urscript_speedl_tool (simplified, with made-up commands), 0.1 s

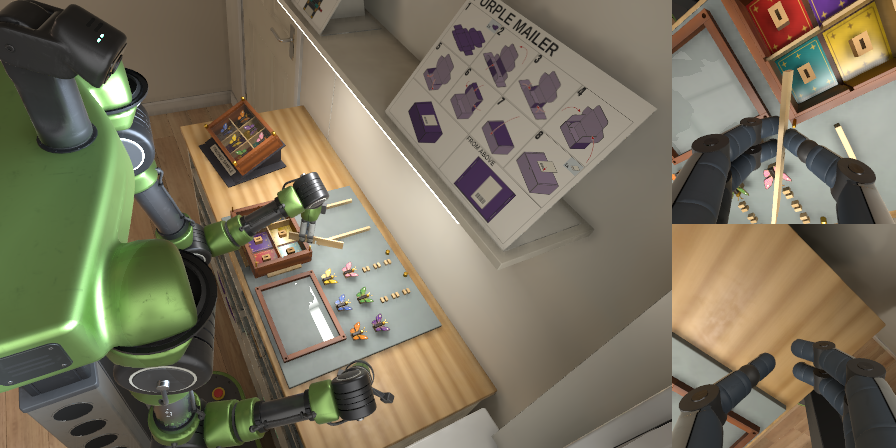R 155 1073 388, 0 100 1, -33 1 -94, 14, tips 0 -16 146, 12 15 147, -12 15 147. L 32 1042 862, -3 99 -13, 16 13 98, 0, tips 0 6 145, 12 -9 146, -12 -9 146. Base. Camera 1982, 8 75 66, 99 -11 0

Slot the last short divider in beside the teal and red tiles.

right: speedl(in_tool([0.000, 0.000, 0.000, 0.00, 0.00, 0.00]), a=5)
right: rq_move(227)
right: set_thumb([0.000, 0.000, 0.000])
right: set_index([0.000, 0.000, 0.000])
right: set_middle([0.000, 0.000, 0.000])
left: speedl(in_tool([0.242, 0.078, 0.030, 0.06, -0.05, -1.07]), a=5)
left: rq_move(255)
left: set_thumb([0.000, 0.000, 0.000])
left: set_index([0.000, 0.000, 0.000])
left: set_middle([0.000, 0.000, 0.000])
set_base([0.000, 0.000, 0.00])
